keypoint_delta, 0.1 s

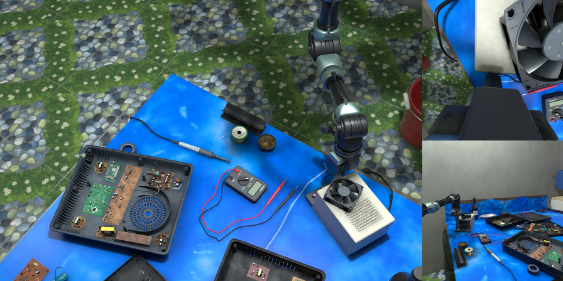R 322 1216 642, 3 100 -6, -88 0 -48, 0. Camera 1916, -3 84 54, 100 4 0

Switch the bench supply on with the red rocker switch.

R501499498499499500499499500
